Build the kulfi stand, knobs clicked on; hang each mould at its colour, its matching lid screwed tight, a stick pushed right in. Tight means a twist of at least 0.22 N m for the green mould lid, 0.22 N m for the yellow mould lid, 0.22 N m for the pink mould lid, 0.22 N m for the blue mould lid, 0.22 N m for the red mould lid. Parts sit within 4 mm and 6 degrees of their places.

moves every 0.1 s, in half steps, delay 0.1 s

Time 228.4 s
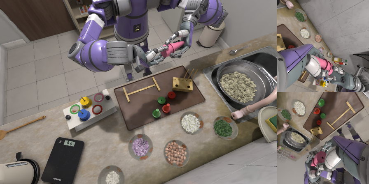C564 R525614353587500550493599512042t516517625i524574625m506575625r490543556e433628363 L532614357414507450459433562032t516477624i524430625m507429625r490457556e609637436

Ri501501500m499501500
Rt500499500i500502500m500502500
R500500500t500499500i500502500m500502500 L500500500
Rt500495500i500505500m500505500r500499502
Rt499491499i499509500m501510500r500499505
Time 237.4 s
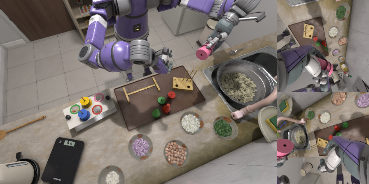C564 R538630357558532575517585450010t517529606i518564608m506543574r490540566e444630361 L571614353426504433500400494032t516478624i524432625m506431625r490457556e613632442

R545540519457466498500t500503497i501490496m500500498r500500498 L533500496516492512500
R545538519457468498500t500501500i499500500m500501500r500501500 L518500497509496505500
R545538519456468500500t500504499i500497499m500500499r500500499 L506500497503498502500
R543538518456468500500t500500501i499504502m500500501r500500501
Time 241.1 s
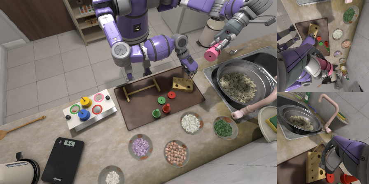C564 R571680371500600500577500436000t518537606i520553607m506543571r490540563e479634367 L577614352429506430508402484032t515478624i524431625m506430625r490457556e613630441

Rm500500497
R500494500m500500497r500500497
R500484500
R500470500t500502499i500497499m500501498r500501498e501476498
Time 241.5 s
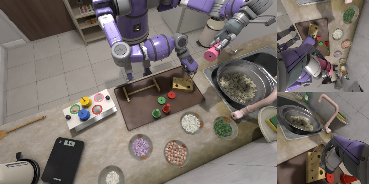C564 R571679371500600500577500436000t518537606i520553608m506543568r490540560e479634367 L577614352429506430508402484032t515478624i524431625m506430625r490457556e613630441

R498458499502502501500
R493450496508506498500r500501500
R486446492516508496500
R474448485525514493500
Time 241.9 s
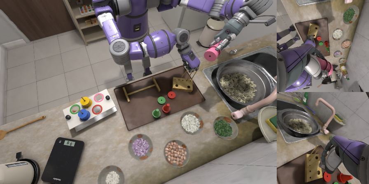C564 R570670371501600504575502434000t518537606i519553608m506544566r490541559e478629366 L577614352429506430508402484032t515478624i524431625m506430625r490457556e613630441

R467452481533520491500
R461458480540524491500
R459462479543526490500t500503499i500496498
R458462476543528490500
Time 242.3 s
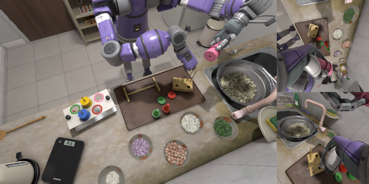C564 R563659368510595529565515426000t518537606i519553608m506544566r490541559e470628364 L577614352429506430508402484032t515478624i524431625m506430625r490457556e613630441

R456462477543528493500i501496498r500501499e453502489
R457462478542528494500t501504498m500500499
R457462478542528494500
R455462479541528496500i501496497m500500499r500500499
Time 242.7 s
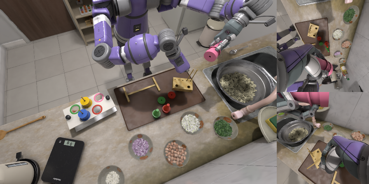C564 R555650364525581553550536421000t518537606i519553608m506544565r490542558e460630361 L577614352429506430508402484032t515478624i524431625m506430625r490457556e613630440

R452464479543530497500m500500499 L499500502
R454462480542530499500 L497500505497502498500
R455460479542530499500t500503499i500497498 L493500508495504497500
R454460480539532500500m500500501r500500501 L487500515491508492500
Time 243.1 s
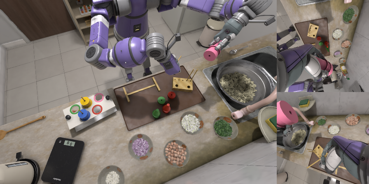C564 R545641360541560569534560427000t518537606i520553608m506544564r490542557e451631361 L576614352429506430507401485032t515478624i524431625m506430625r490457556e613630441

R453462482539534500500 L480500523486510488500
R453460482539534500500m500500502 L473500531483514486500
R453460482538532501500r500499501 L470500536479516484500
R452460484537534500500 L469500538478518483500
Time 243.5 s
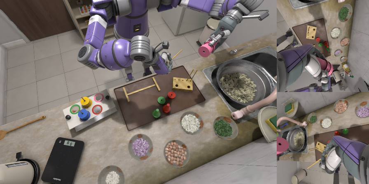C564 R535632356559539571517579442000t518537606i519553608m506544566r490542558e443631361 L571614358423505436497400496032t515478624i524431625m505430625r490457556e614632445

R452460484537536500500e451490509 L469500538478518483500
R452458484537536500500 L467500537478518483500
R451456486535534499500 L467500537478516483500
R455464486531530499500 L471502530481514485500
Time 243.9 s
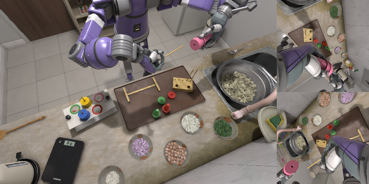C564 R525622352577520560504593463000t518537606i519553608m506544566r490541559e432629363 L564614367416506445484402514032t515478624i524431625m505430625r490457556e616633451

R463468488524526498500 L473500524485512487500
R473474491519520499500 L474500513489510491500
R484486496512512500500 L477498503493506496500
R495494497 L487498499
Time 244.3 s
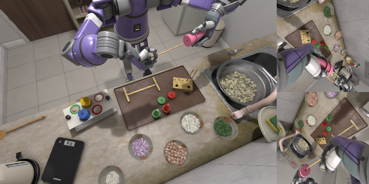C564 R518615350587510548500598479000t518537606i519553608m506544566r490541559e425628365 L558614371413507451478406526032t515478624i524431625m505430625r490457556e617634455

hold
hold
L500500500
Lt504460484i497520493
R500498500499496502500 L498500496501500498500
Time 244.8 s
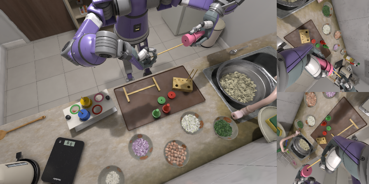C564 R518615349588510547500598480000t518537606i519553608m506544566r490541559e424628366 L557614371413507452478406527032t515478624i524431625m505430625r490457556e616634454

R500498500499494502500 L495500493502500497500
R501498498499494502500 L493500492
R499500497499494502500 L491500492503500499500
L488500493
